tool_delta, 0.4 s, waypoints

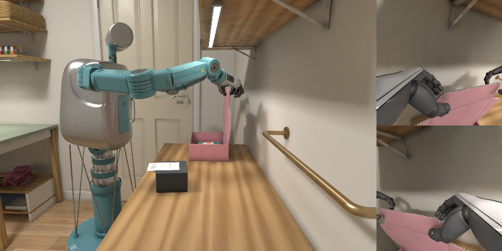R 197 52 1071, 6 64 76, 100 0 -8, 32, tips 15 24 124, 21 71 125, 4 72 125. L 215 52 1283, -6 65 -76, -100 0 7, 33, tips 15 -23 124, 21 -70 126, 4 -71 125. Base. Camera 378, 0 19 98, 100 0 0

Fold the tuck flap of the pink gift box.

R500500500500500500488t500505500i500491500m500494500 L500500500500500500487t500494500i500509500m500508500 B500500500
